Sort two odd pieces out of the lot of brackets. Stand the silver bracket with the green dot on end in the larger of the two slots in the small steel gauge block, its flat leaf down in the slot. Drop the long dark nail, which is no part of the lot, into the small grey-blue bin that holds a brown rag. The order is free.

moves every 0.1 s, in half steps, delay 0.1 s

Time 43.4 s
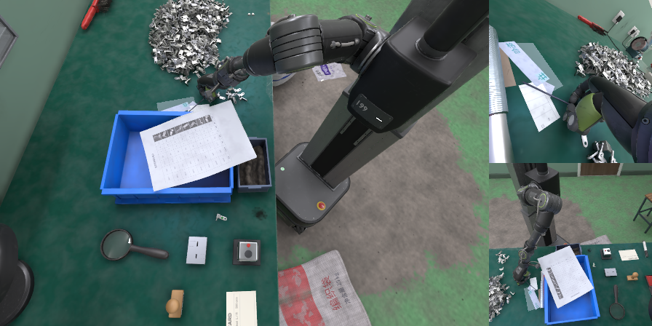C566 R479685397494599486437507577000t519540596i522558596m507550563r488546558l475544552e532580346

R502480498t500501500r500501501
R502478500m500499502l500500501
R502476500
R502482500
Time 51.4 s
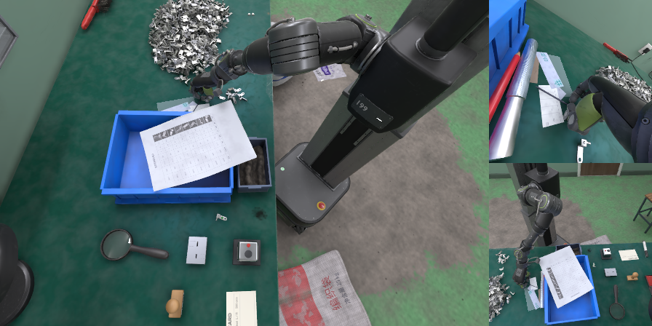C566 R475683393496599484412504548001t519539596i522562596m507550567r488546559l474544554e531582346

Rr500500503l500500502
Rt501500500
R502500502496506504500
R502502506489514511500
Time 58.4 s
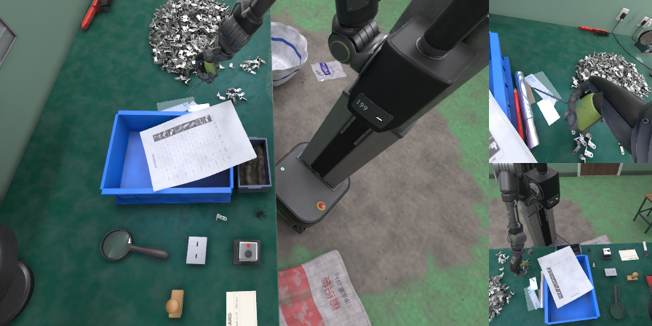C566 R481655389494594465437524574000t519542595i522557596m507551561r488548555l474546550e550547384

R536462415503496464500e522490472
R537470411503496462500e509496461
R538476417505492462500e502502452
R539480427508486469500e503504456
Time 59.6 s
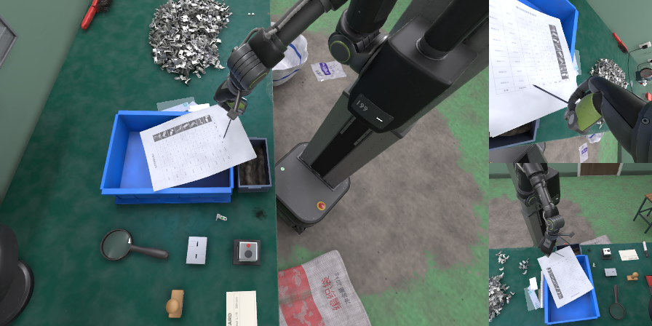C566 R506642351541591500423534554000t519542594i522557597m507551561r488548555l474546550e564544367

R545488457516466495500t503514491e518500493
R543488457514466495500t503515490e512498499
R543490455514466495500e514500493
R545492453514466495500e515502487
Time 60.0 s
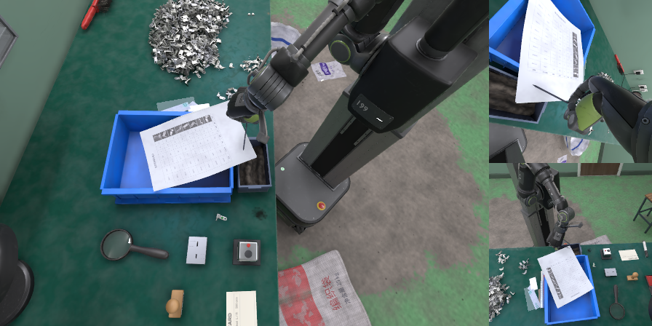C566 R514640344541589519413532539000t519542594i522557597m507551561r488548555l474546550e569544365

R547498452516464495500e509504483
R541510459516466495500e493506486
R530528468514470501500t503513491e484510479
R516552477513482515500t502509494i503488490m500500499e489518461
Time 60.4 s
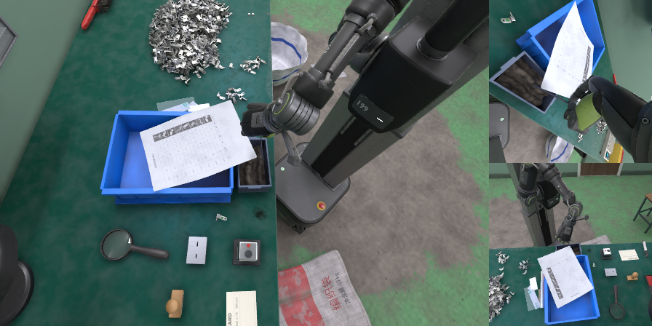C566 R523640334536584541407531517000t519543595i522557597m507551561r488548555l474546550e570544362

R509564485510490525500t501505497i502492493e496524448
R505564490506496526500e496526448
R504548494501498518500t501508496i502490492e495522462
R502526498t502510495i503489491m500500501
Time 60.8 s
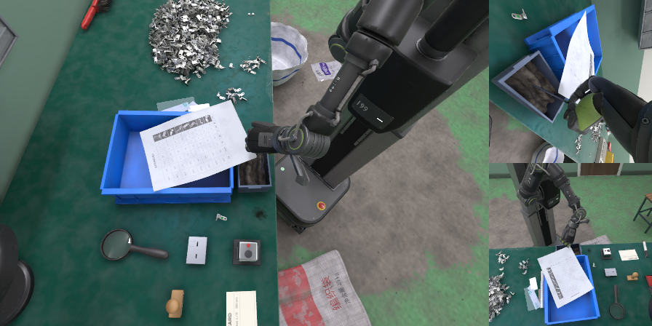C566 R524653331520585548402515512000t519542594i522557596m507551560r488548555l474546550e568549352

Rt502509495
R500498502500500500500t501505498i502492494
hold
Rt501504498i502494495
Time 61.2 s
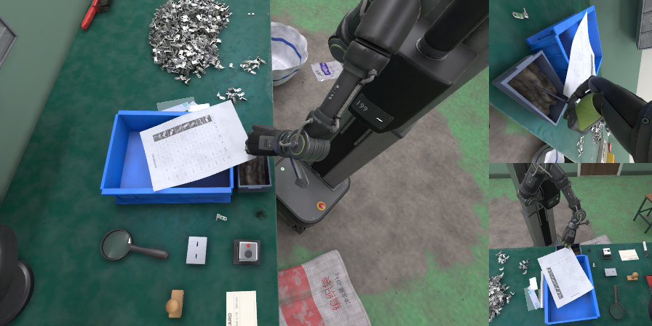C566 R524655331518586548402514512000t519542594i522557596m507551561r488548555l474546550e568550350

Rt500502499i500497498
Rt500499500i500501500
hold
Rt500498500i499502500
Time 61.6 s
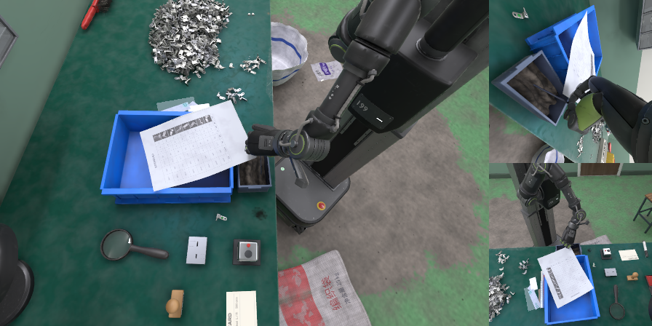C566 R524655331518586548402514512000t519542594i522557596m507551561r488548555l474546550e568550350

Rt500497500i499503501
R502500500t500494500i499506501m500500501r500500501l500500501
Rt499490502i498511501m500500504r500499504l500499503
Rt499492503m500500505r500499503l500498505
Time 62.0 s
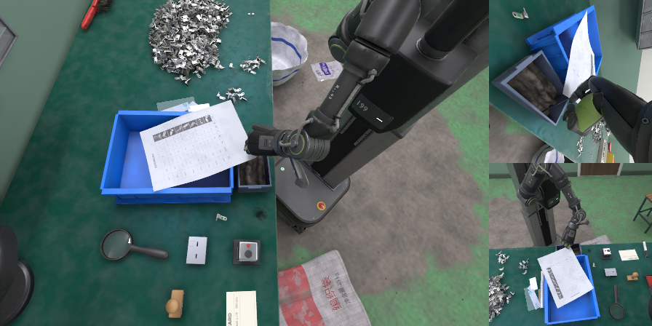C566 R524655331518586548402514512001t519538594i521561597m507551562r488548555l474546551e568550350

Rt499496502i499506500m500500505r500499505l500499503
R502498500m499500505r500500502l500499504
R500490500m499500504l500499503
R500482500m500500503r500499504l500499503e491492517
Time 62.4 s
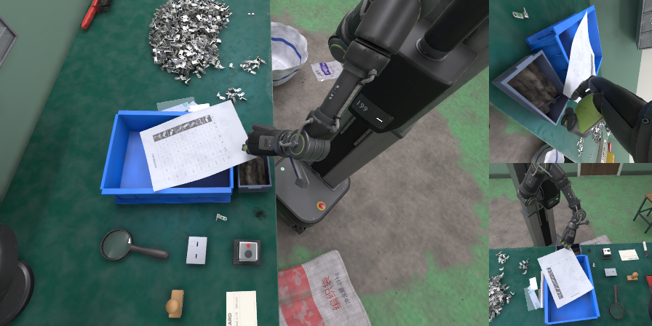C566 R524655331518586548402514512011t518532597i520569598m506550568r488547560l474544555e568550350

R500484500r500499504e489492515
R502492500t500500501m500500501
hold
hold
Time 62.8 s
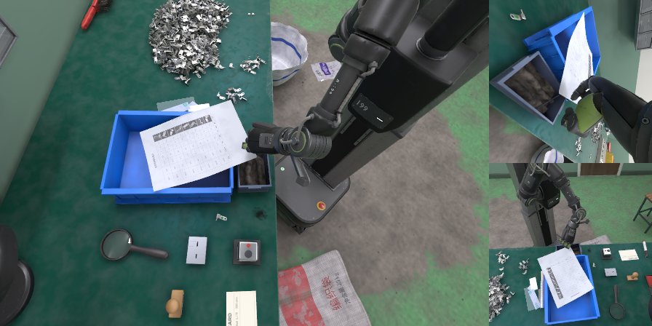C566 R524652331518586548402514512011t518532597i520569598m506550570r488546563l474544558e567549352

hold
R493484488494488498500e490492523
R482472473488476499500e479484544
R466470450480464498500e473486542
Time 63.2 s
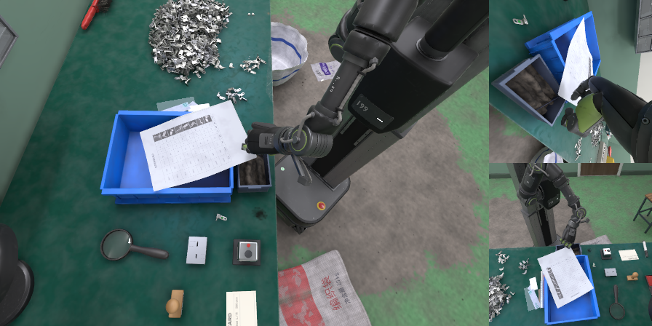C566 R524651331517586548401514509011t518532598i520569598m506550570r488546564l474544558e566548354

R453478431476458498500e470494526
R444488418476456498500e465504511
R441498412476456498500e458514503
R439502408476456496500
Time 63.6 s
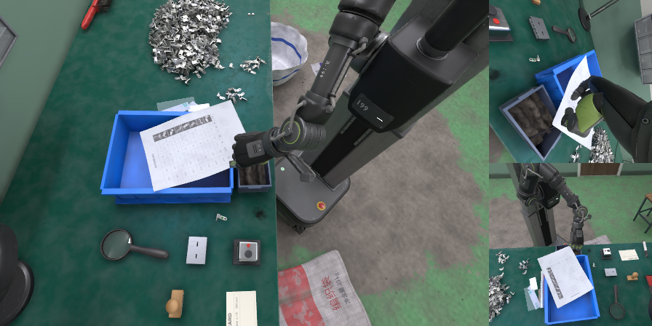C566 R513647315506593536404515475011t518532598i520569598m506550570r488546564l474544558e560547360

R437504408474454496500
R442512418474454498500
R451518429474456498500
R462518443478464500500
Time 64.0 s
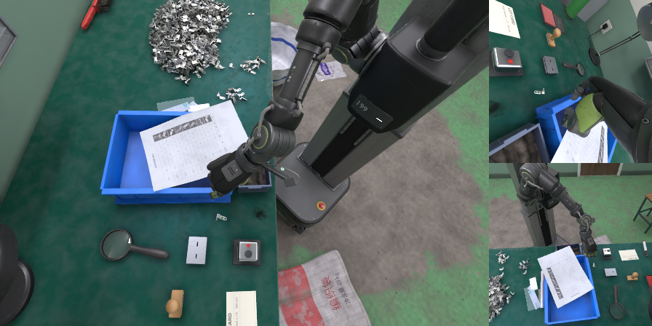C566 R500649297499598520418511444011t518532598i520569598m506550570r488546564l474544558e548552360

R471514458484476499500
R486508477492488501500
hold
hold
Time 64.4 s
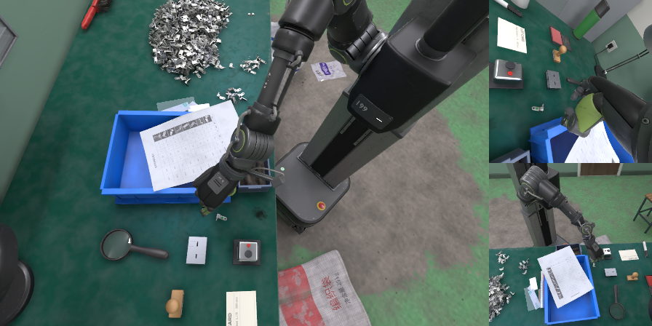C566 R494652290498599511428506431011t518532598i520569598m506550570r488546564l474544558e540558360

R504498502498500500500
hold
hold
Rt500499501i500500502
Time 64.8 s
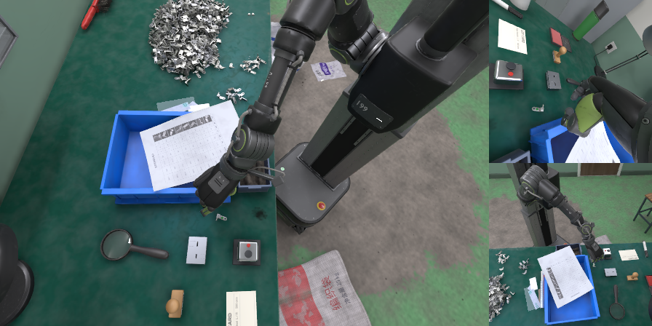C566 R495652290498599510428505431011t518532598i520569598m506550570r488546564l474544558e541558360

Rt500494506i499507508
Rt499482514i497519513
Rt499474515i497526510
Rt499475510i498521504
Rt499481503i499513498
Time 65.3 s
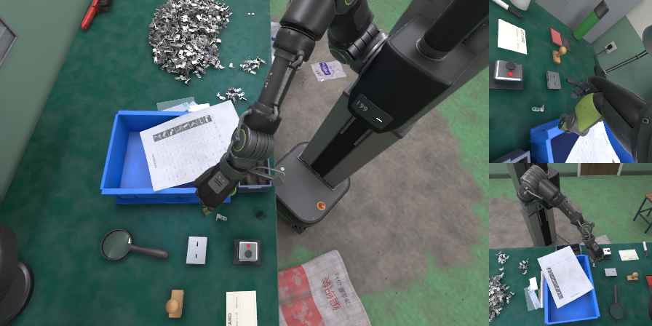C566 R495652290498599510428505431034t517518610i518587610m506550570r488546564l474544558e541558360

Rt499489500
Ri500503499
Rt500497500
hold
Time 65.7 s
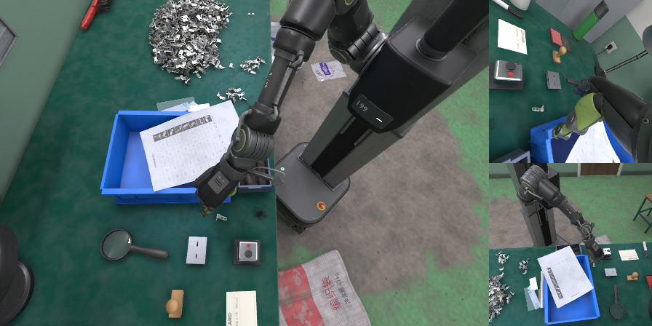C566 R495652290498599510428505431058t516499613i517597610m506550570r488546564l474544558e541558360

R502498498500492500500t500506500i500493502
R502498498500476500500t500512500i500489503
R502496496498460500500i500489503
R504496496498448500500t500510500i500489502
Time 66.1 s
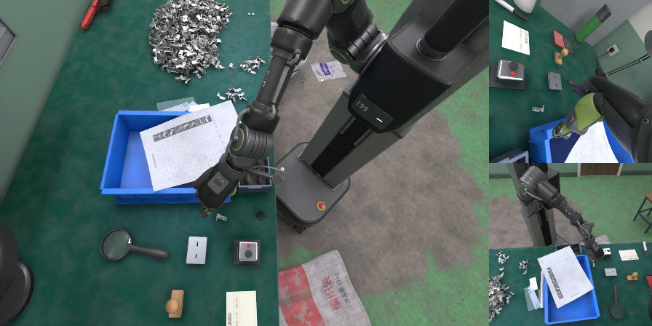C566 R495652290497599510431505428056t516501614i517597610m506550570r488546564l474544558e539558362

R504496496498442502500t500510500i500489502
R502496494496440502500t500510500i500489501
R502496494496438500500t500509500i500489501
R502496494496438500500t500508500i501489500
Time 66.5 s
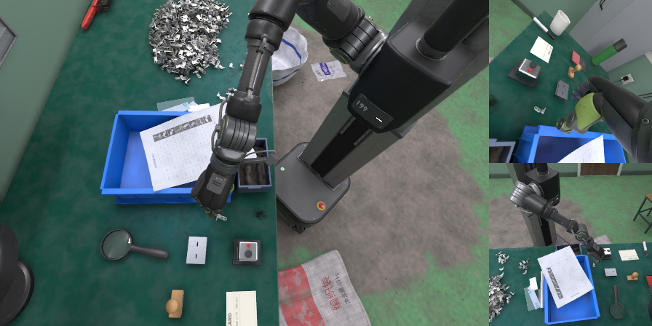C566 R495651288493600506466503406034t516515614i517580613m506550570r488546564l474544558e526568375

R500494496496438502500t500507500i501495500
R502494496496438502500t500510500i500496500
R504494496496438502500t500502499i500498500
R504496494496438502500t501513496i502486498m500500499r500500498l500500499
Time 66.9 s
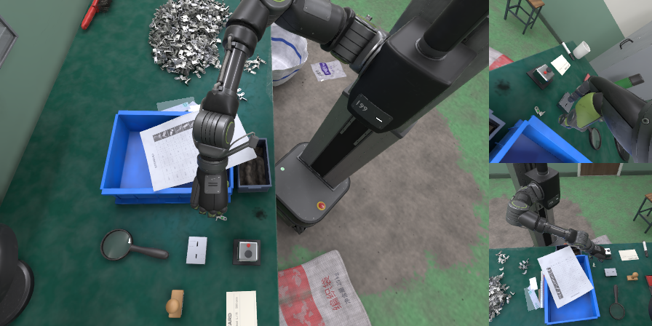C566 R495650287491600500509501400020t516524614i518571613m506550570r488546564l474544558e518583382

R502496494498440502500t500503500i500498500m500500501r500501500l500500501
R502496494498440500500r500500501
R504496494498440500500t500499502m500500501r500500501l500500501
R504496494496440502500t500501500
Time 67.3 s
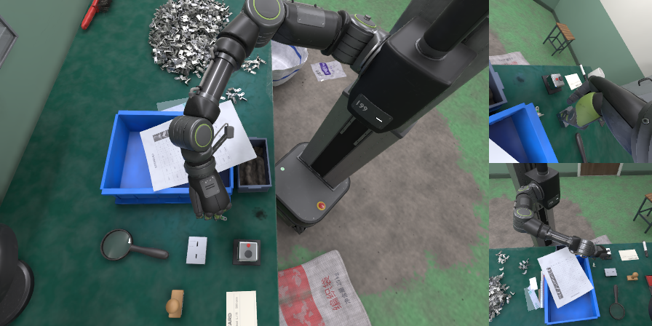C566 R494649286491599494551500414011t516531613i519566613m506550571r488546563l474543558e516591376

R502496494496440502500
R502496494498438502500t500501500
R502496494498446502500
R502496494498460502500
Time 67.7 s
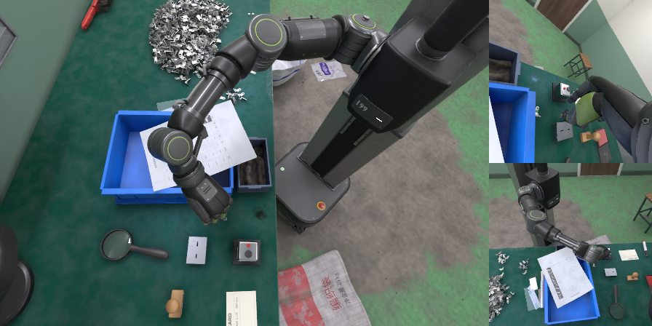C566 R494649285495599489582498443012t516531613i518569613m506550571r488546564l474544558e519596362

R502496498500476502500
R504498500500490502500
hold
hold
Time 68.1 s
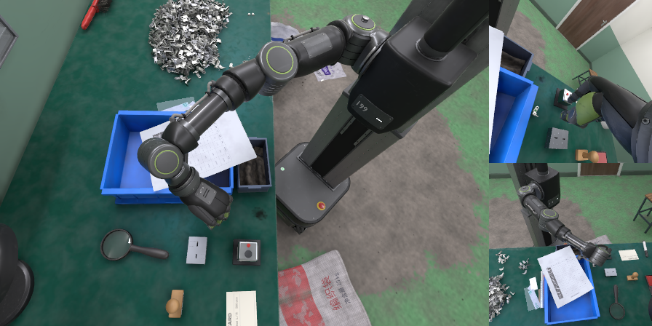C566 R495649284496599487592498461012t516531613i518569613m506550571r488546564l474544558e524600351

hold
hold
R502506500
R502520502e502524496
R502538502e502544496
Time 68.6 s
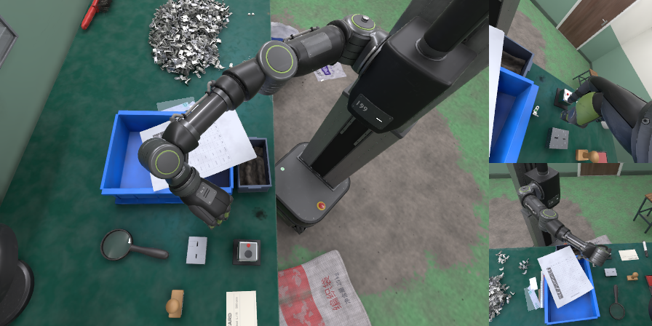C566 R495649284496599487592498461012t516531613i518569613m506550571r488546564l474544558e524600351

R502550500e502554498
R502554500e502552498
R504548500e500550498
R504546500e500548500
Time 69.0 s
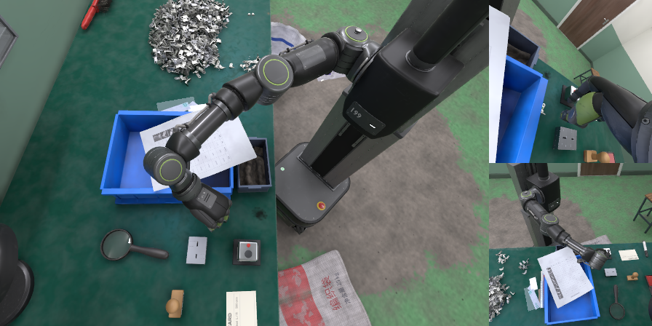C566 R494659284496599487592498461012t516531613i518569613m506550571r488546564l474544558e524610350

R504546502e500548498
R502544502500500500500e502548498
R502540502e502546498
R502526500e500538500
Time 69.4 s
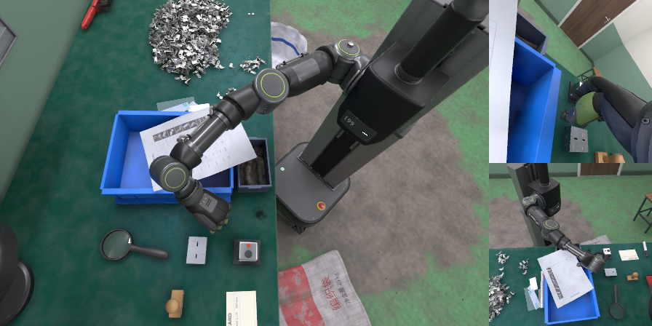C566 R495669284496599487592498461012t516531613i518569613m506550571r488546564l474544558e524620350

R504510500
hold
hold
hold
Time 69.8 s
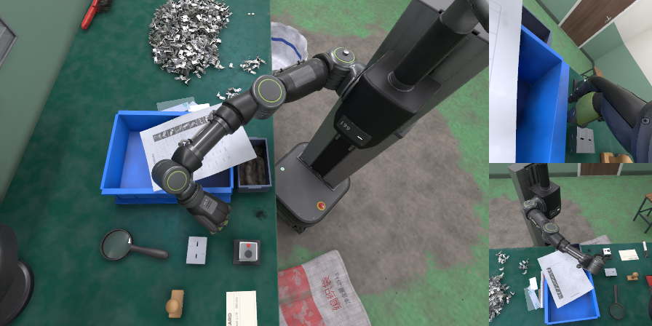C566 R495673284496599487592498461012t516531613i518569613m506550571r488546564l474544558e523624351

R502502502
R505510508506500500500
R505522516510502497500
R507526512
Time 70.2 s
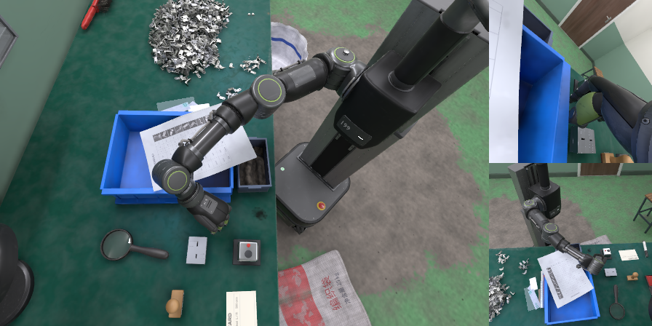C566 R495674285496599488592499461012t516531613i518569613m506550571r488546564l474544558e523624351

R504524506504500500500
R502518502
R502516500500500500500
R502512500
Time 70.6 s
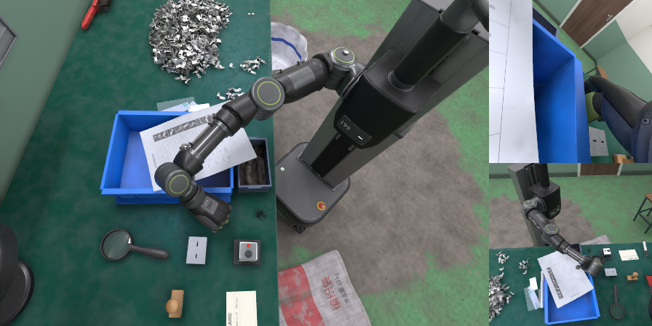C566 R495679286497600492592499461012t516531613i518569613m506550571r488546564l474544558e523627351

R502508500
R502504500
hold
hold
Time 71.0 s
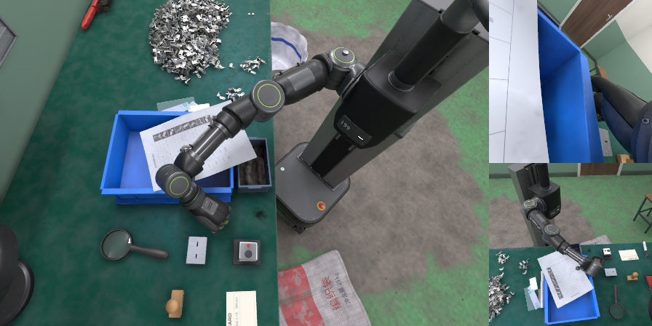C566 R495681286498600492592499460012t516531613i518569613m506550571r488546564l474544558e524628350

Rt500506500i501495500
hold
hold
Rt500507500i500498500
Rt500508500
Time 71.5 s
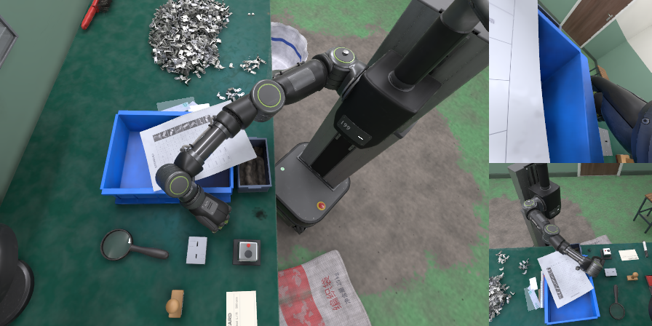C566 R495681286497600492592499460006t516534614i519564612m506550571r488546564l474544558e524628351

Rt500508499i500498500
Rt501509498i501496499
Rt501507498i501496499
Rt501507499i500498500
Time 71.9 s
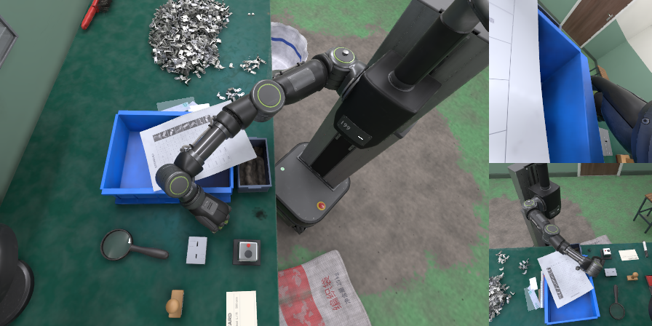C566 R495681286497600492592499460000t515540614i519563612m506550571r488546564l474544558e524628351

Rt501508498i500497499m500500498r500500498l500500498
Rm500499497
Rr500500497
Rm500500497l501500498
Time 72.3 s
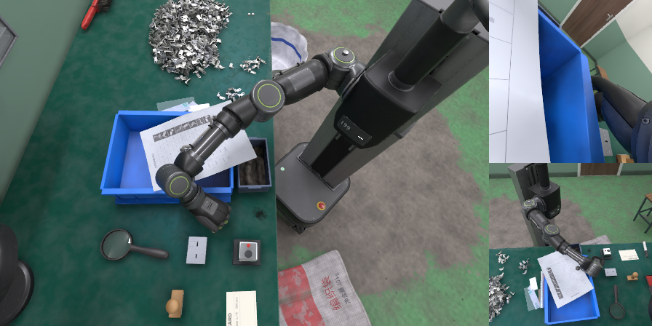C566 R495681286498600492592499460000t515541614i519563612m506550569r488546562l474544557e524628350

R504498500
R504494500r500500498
R504486498
R506470494500510500500
R507458487500520500500
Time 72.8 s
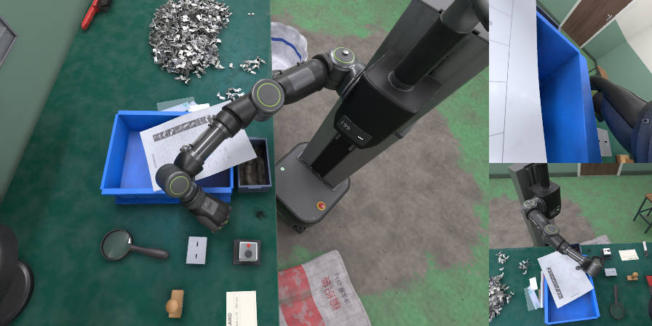C566 R495680286498600492592499460000t515542614i519564612m506550567r488546560l475544555e523627351

R505460486500534500500
R503468486500544500500
R497476484500550500500
R493484482498550500500
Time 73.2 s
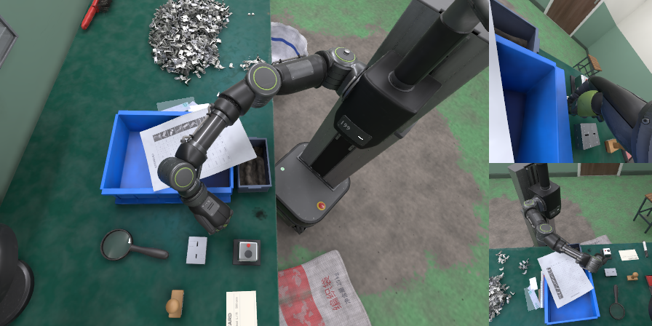C566 R496673283496600493581499441000t515542614i519564612m506550567r488546559l475544555e519621360

R489490481498552500500
R487494481500550500500
R487494483500550502500
R489498483500550502500
